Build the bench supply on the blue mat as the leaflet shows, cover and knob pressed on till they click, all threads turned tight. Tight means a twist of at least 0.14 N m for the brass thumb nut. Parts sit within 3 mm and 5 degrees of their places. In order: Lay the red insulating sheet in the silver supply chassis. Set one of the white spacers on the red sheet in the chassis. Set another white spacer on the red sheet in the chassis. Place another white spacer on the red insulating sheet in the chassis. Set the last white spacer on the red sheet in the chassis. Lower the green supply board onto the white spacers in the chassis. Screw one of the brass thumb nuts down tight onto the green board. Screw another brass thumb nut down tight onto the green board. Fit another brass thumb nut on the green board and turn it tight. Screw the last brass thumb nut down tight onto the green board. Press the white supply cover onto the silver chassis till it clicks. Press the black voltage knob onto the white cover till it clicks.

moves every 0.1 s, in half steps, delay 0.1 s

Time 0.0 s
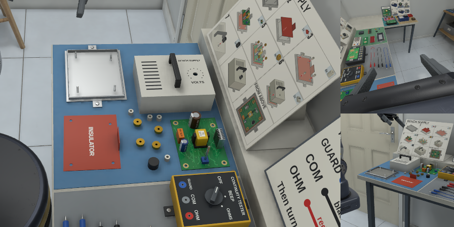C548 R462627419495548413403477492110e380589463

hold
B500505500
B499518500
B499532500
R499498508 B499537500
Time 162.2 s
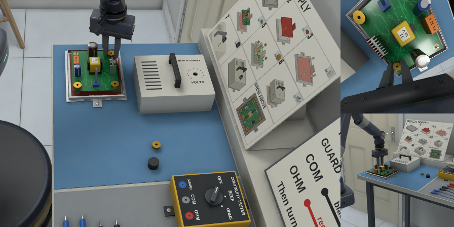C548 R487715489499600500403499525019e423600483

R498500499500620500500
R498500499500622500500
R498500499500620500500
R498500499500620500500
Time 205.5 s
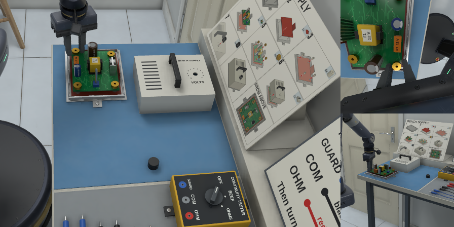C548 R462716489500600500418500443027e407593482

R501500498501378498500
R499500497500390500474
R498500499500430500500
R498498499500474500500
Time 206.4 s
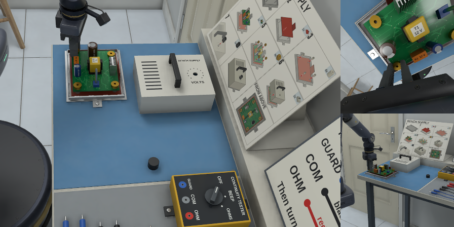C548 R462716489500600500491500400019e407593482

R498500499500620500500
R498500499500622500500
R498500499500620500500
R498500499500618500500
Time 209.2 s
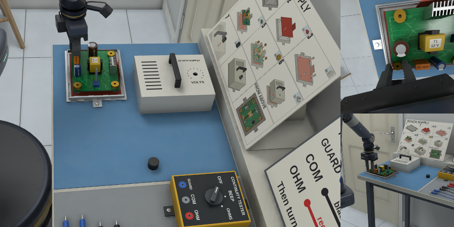C548 R462716489500600500535499406027e407593482

R501498498500450500500
R499498497500404500500
R498498499500384500500
R498500499500382500500
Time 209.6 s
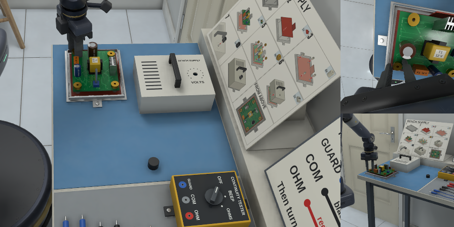C548 R462716489500600499574500433027e407593482

R500500500500380500500
R501500498500380500500
R500500500500380500500
R498500499500380500500
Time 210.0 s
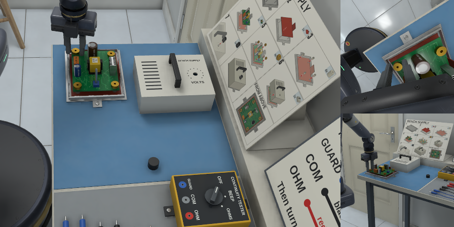C548 R462716489500600500599500515027e407593482

R498498499500380500500
R499498497500380500500
R499500497500382500500
R500500500500382500500
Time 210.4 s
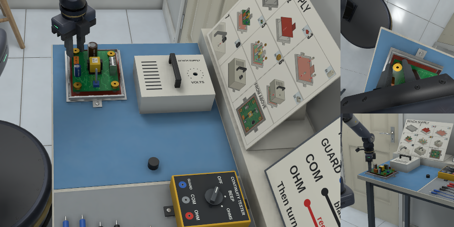C548 R462716489500600500559500581027e407593482

R500500500500380500500
R498498499500378500500
R498498499500378500500
R498500499500382500500
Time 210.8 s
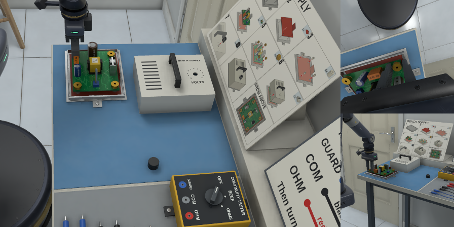C548 R462716489500600500473500596027e407593482

R501500498500378500500
R501500498501380498500
R498498499501382498500
R498498499498382499500
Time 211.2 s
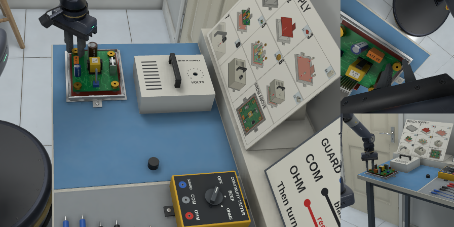C548 R462716489500600500408500538027e407593482

R498500499498382499500
R500500500500382500500
R499500497500380500500
R499498497500380500500
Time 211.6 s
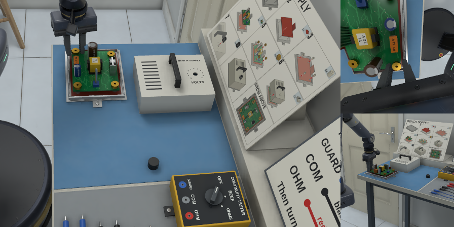C548 R462716489500600500412500452027e407593482

R498498499500380500500
R500500500501390498474
R500500500501430498500
R499500497500474500500
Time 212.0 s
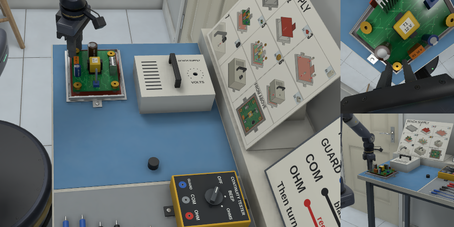C548 R462716489500600500480500402023e407593482

R500498500
hold
hold
R500498500500550500500
R500498500500600500500
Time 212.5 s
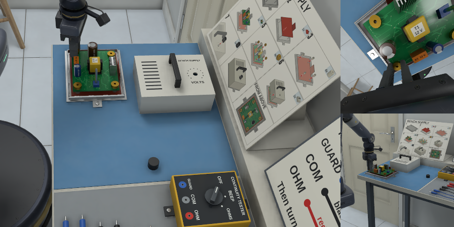C548 R462716489500600500491500400019e407593482

R500498500500620500500
R498498499500622500500
R498498499500618500500
R499498497500618500500
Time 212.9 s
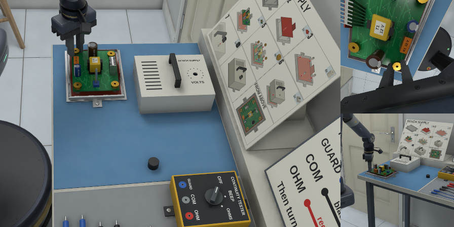C548 R462716489500600500421500438019e407593482

R499498497500618500500
R497498497502622501500
R496498499502622501500
R496498499500620500500
